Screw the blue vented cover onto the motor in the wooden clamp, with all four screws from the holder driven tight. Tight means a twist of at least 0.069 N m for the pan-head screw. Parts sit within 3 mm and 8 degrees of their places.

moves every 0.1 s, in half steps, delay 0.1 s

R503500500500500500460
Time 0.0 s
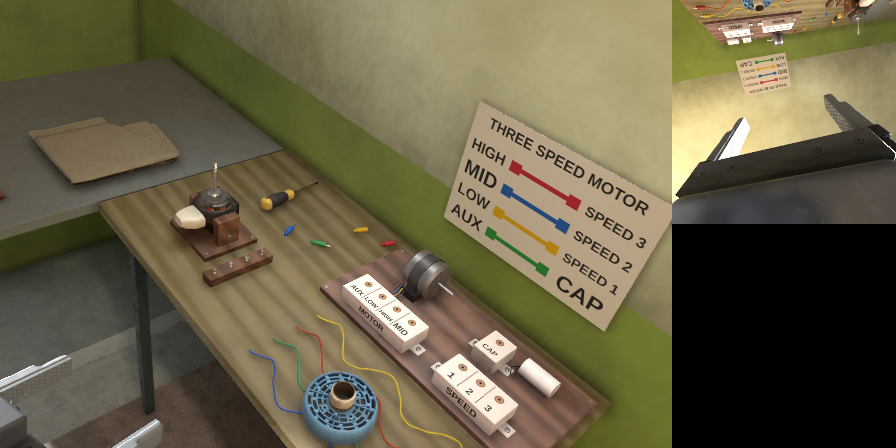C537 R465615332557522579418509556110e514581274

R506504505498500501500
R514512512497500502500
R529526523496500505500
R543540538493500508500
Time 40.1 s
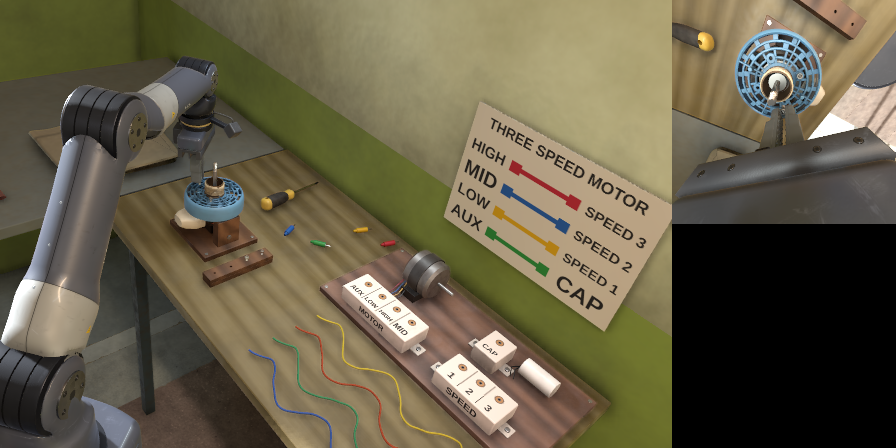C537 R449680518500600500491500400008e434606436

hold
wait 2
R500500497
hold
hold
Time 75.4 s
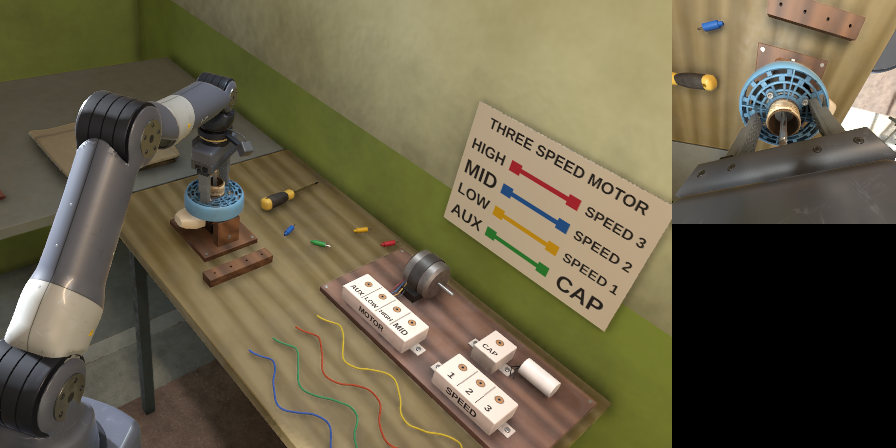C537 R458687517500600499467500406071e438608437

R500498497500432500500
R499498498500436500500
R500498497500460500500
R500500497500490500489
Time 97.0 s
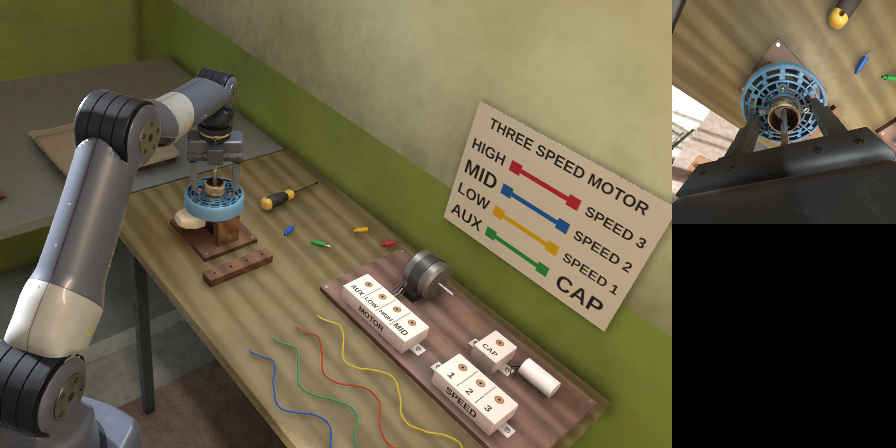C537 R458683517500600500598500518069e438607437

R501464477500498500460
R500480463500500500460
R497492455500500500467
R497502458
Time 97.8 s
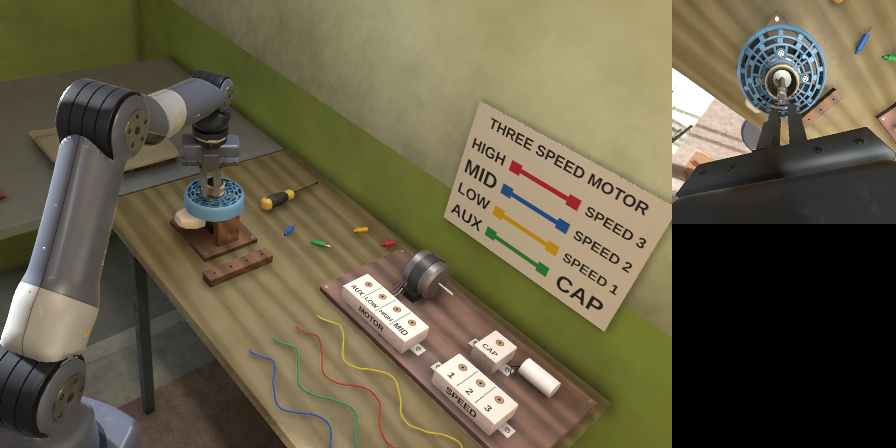C537 R458682507500600500598500519014e437599428

R501522504
R501512502500496500500
R503504500500480500500
R502500499500464500500
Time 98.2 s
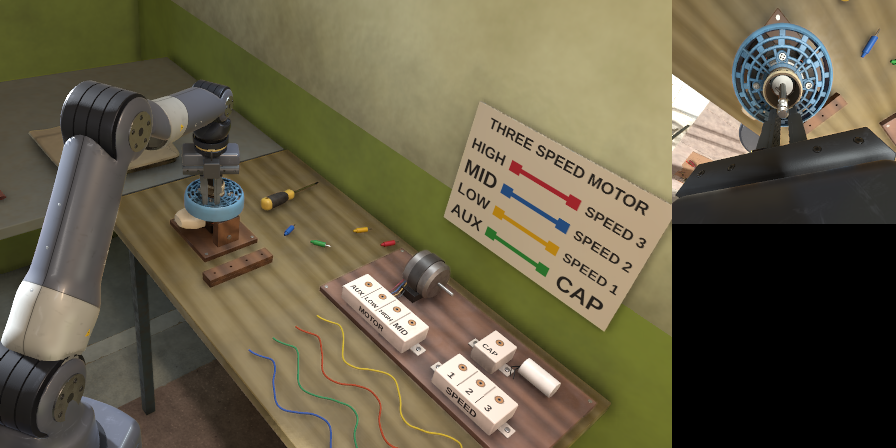C537 R458686508500600500597500523014e437601430

R502498499500472500500
hold
hold
hold
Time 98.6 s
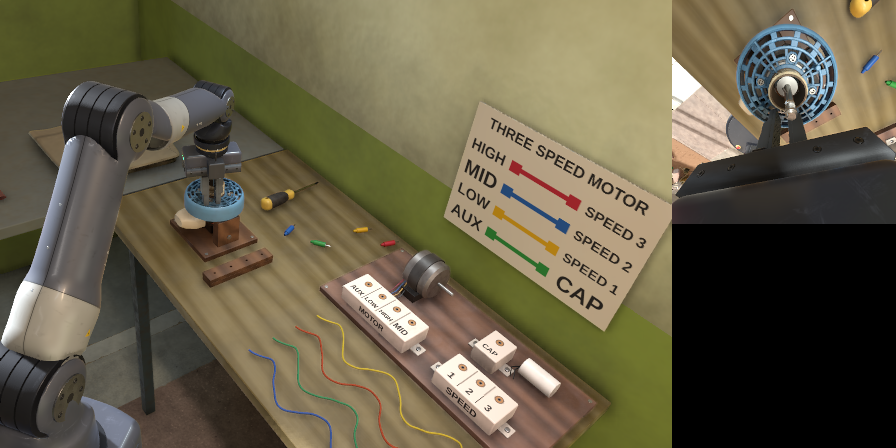C537 R458686508500600500592500538014e437601430

R500498497500500500487
hold
hold
hold
R499498498500506500500
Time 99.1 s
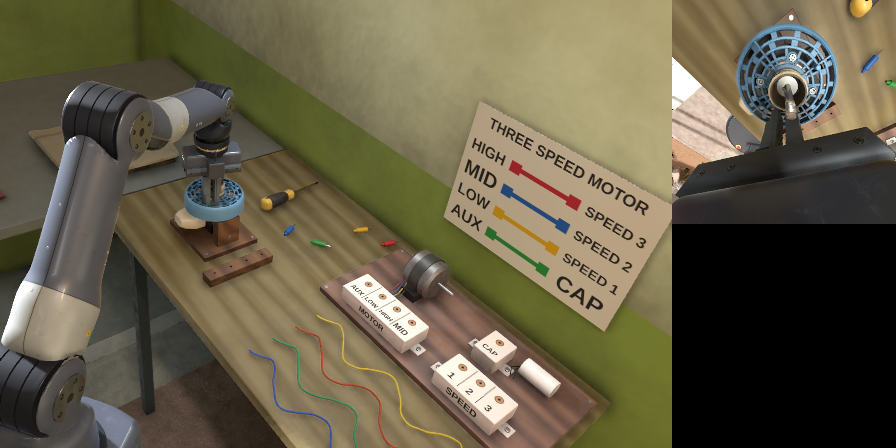C537 R458686508500600500592500538007e437601430

R499498498500516500500
R498498497500520500500
R498498497501522502500
R499498498501520502500
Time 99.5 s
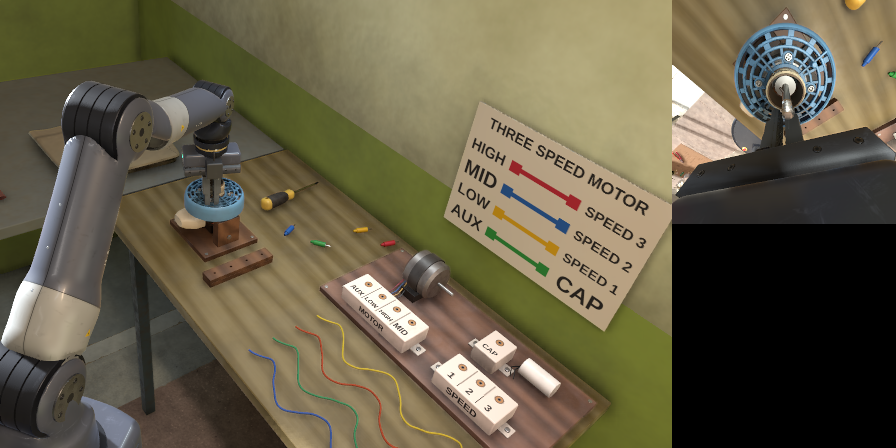C537 R458686508500600500595500531007e437601430

R499498498500514500500
R499498498500510500500
R499498498500508500500
R499498498500508500500
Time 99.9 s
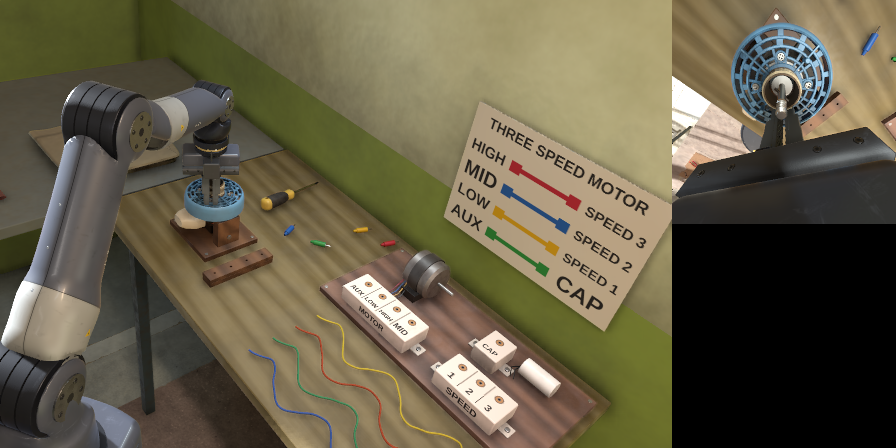C537 R458686508500600500598500519007e437601430

R499498498502508499500
R499498498503510500500
R498498497501516502500
R498498497500522500500
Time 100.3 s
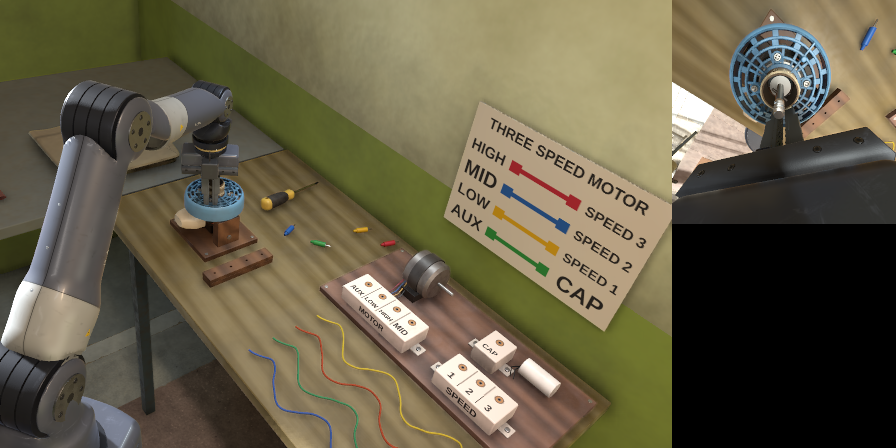C537 R458686508500600501599500512007e437601430

R498498497500524500500
R498498497500520500500
R499498498501514502500
R500498497500496500500
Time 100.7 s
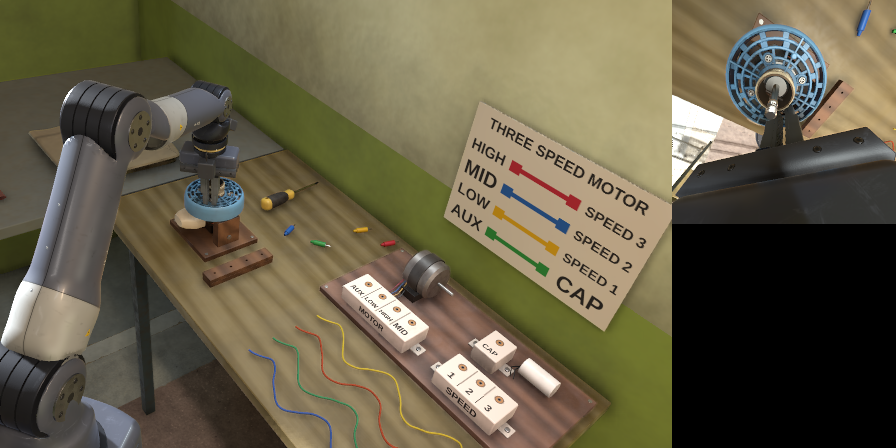C537 R458686508501600500600499496007e437600429

hold
hold
hold
hold
R499498498501538502500
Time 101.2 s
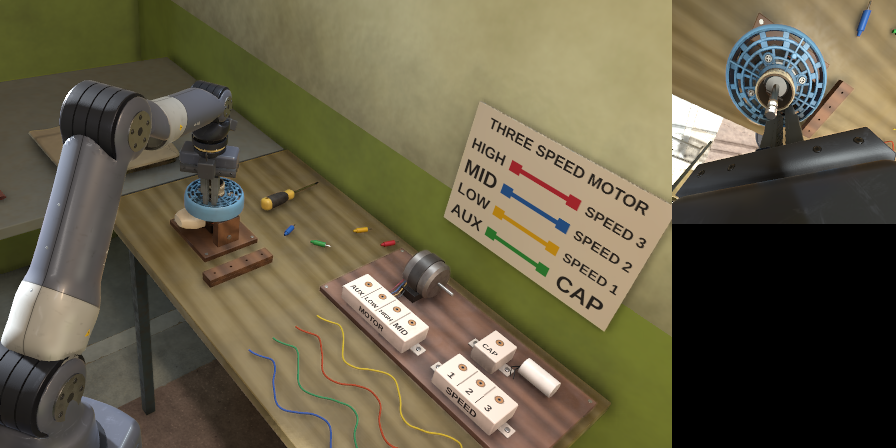C537 R458686508501600500600499497007e437600429

R496498498501572502500
R497498500500560500500
R499498498500530500510
R499498498500514500506
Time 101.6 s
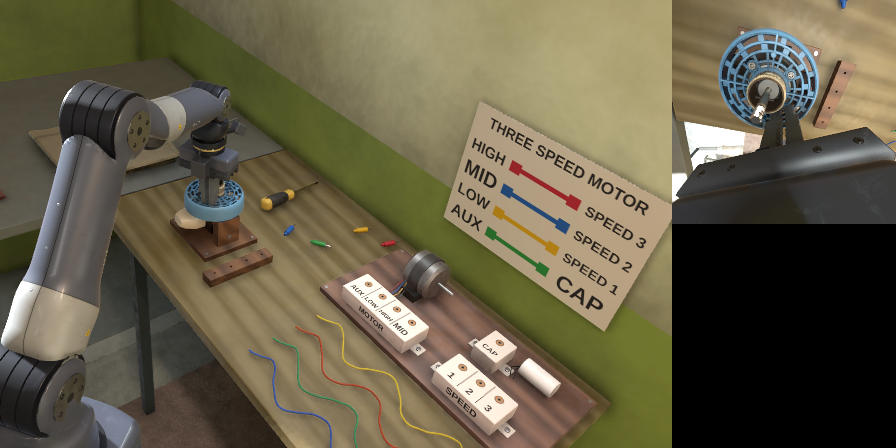C537 R457686508501600500593499463008e437601430

hold
hold
hold
R500492497501494502500
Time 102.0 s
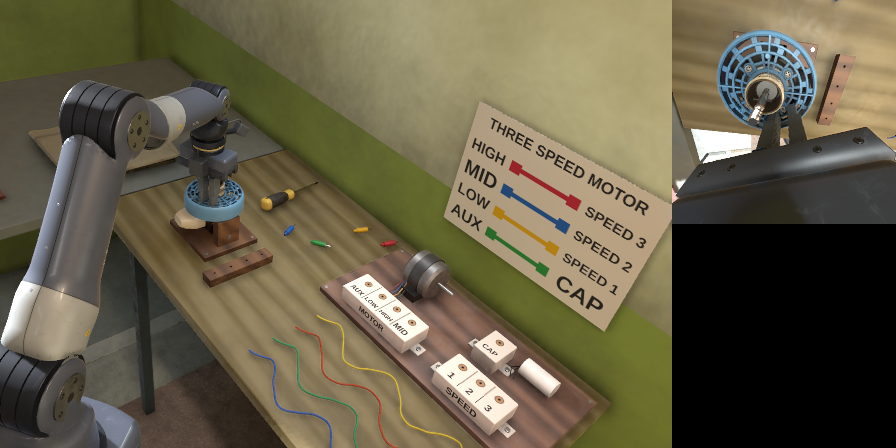C537 R457686508501600500591499458014e436601430

R500480497501488502500
R500466497500480500500
R500460500500472500512
R501464514500472500500
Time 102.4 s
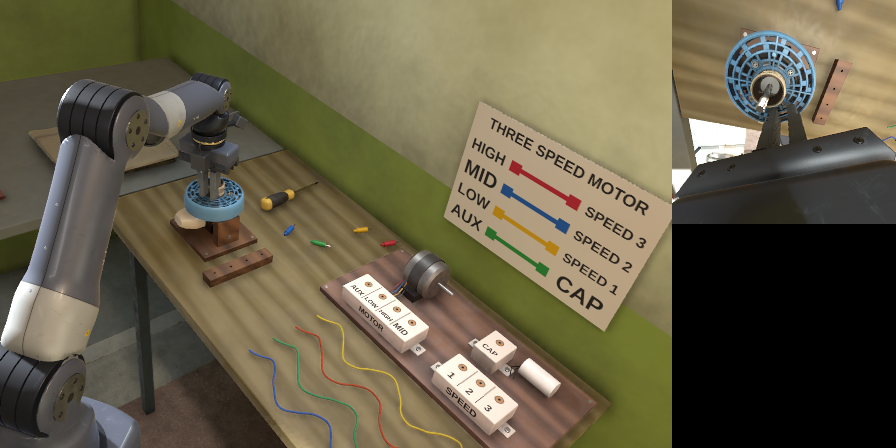C537 R457681508500600500595500468014e436600429

R504474532500474500500
R506488555500474500500
R506496570500476500500
R508504569500478500500
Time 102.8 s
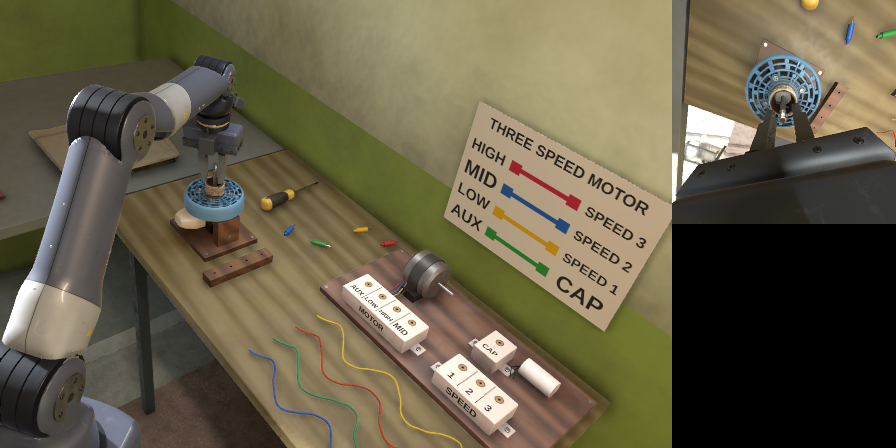C537 R458677515500600500599500486026e437604433

R507510554500478500488
R504522529500474500500
R500534510500472500500
R500532500502476499500
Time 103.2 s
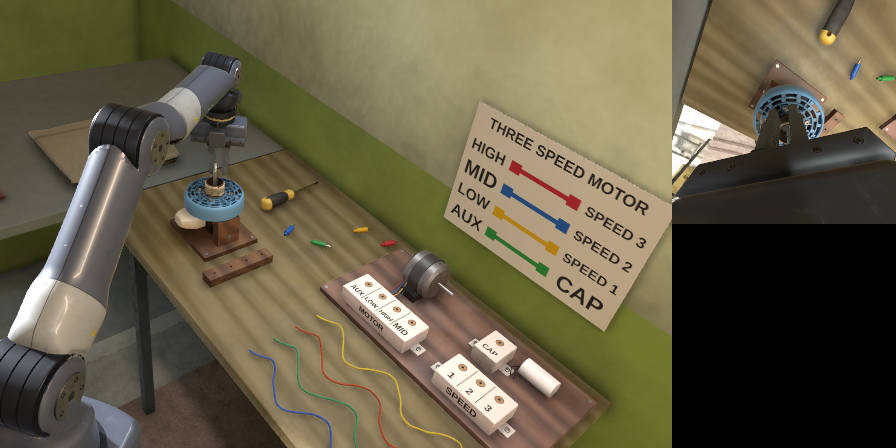C537 R459681527499600500600501507014e439615445

R500526497502482499500
R500516497500488500500
R500508497500490500500
R500502497500476500500
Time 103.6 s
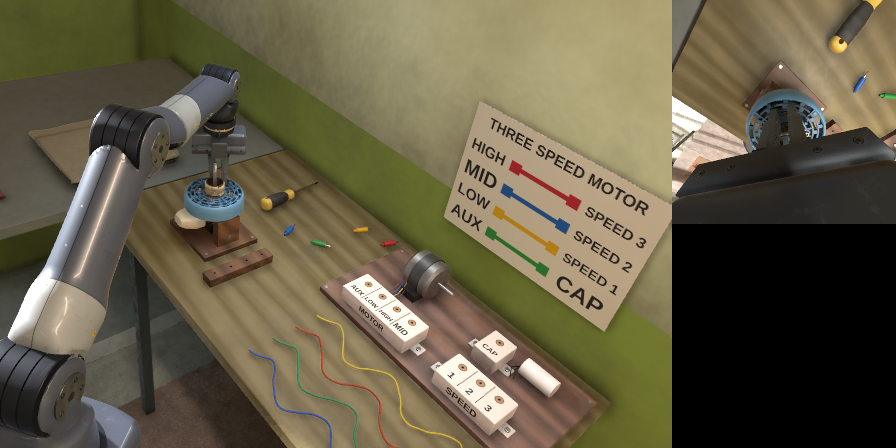C537 R459686527500600500598500520014e439616445

R499500496499464498500
R499500498500474500500
R499498498
R500498497502498499500
